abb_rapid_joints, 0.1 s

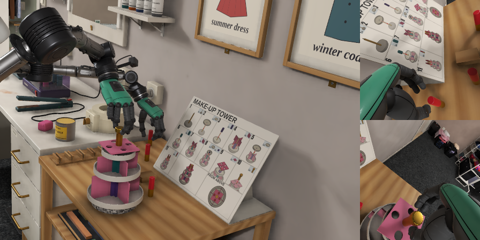R joints 148 15 -125 95 -73 98 -44, 516 -108 989, 0 0 -100, 28 -96 0, 36, tips 15 21 124, 24 72 126, 6 72 125, -10 40 66, -21 39 60. L joints 96 31 -83 52 102 -57 -33, 714 171 845, 0 0 -100, -67 74 0, 29, tips 15 -25 125, 24 -69 125, 6 -69 125, -10 -40 66, -22 -39 60. Torso joints 168. Base. Camera 171 -1254 1432, 40 86 -32, 92 -38 11
T_ROB_R: MoveAbsJ [147.6,15.0,-124.8,95.3,-73.0,97.7,-44.4], vmax, fine, tool0;
T_ROB_R: g_MoveTo 36.1;
T_ROB_R: Set_thumb [15.4,21.1,124.1];
T_ROB_R: Set_index [24.0,72.2,125.5];
T_ROB_R: Set_middle [6.4,72.2,125.3];
T_ROB_R: Set_ring [-9.8,40.2,65.9];
T_ROB_R: Set_little [-21.4,38.8,59.5];
T_ROB_L: MoveAbsJ [95.8,30.9,-82.6,51.8,102.2,-56.8,-33.0], vmax, fine, tool0;
T_ROB_L: g_MoveTo 29.2;
T_ROB_L: Set_thumb [14.9,-24.7,124.5];
T_ROB_L: Set_index [23.7,-68.8,125.2];
T_ROB_L: Set_middle [6.2,-68.9,125.1];
T_ROB_L: Set_ring [-10.2,-40.2,66.3];
T_ROB_L: Set_little [-21.6,-39.0,59.6];
Set_torso [168.3];
Set_base [0.0,0.0,0.0];

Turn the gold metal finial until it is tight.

T_ROB_R: MoveAbsJ [147.5,15.0,-124.9,95.2,-73.0,97.7,-44.4], vmax, fine, tool0;
T_ROB_R: g_MoveTo 26.6;
T_ROB_R: Set_thumb [15.4,25.0,124.1];
T_ROB_R: Set_index [24.0,66.4,125.5];
T_ROB_R: Set_middle [6.4,67.3,125.3];
T_ROB_R: Set_ring [-9.8,40.2,65.7];
T_ROB_R: Set_little [-21.2,38.9,59.6];
T_ROB_L: g_MoveTo 29.5;
T_ROB_L: Set_thumb [15.1,-24.5,124.5];
T_ROB_L: Set_middle [6.1,-69.0,125.0];
T_ROB_L: Set_ring [-10.2,-40.2,66.4];
T_ROB_L: Set_little [-21.2,-39.3,60.1];
Set_base [0.1,-0.1,0.0];
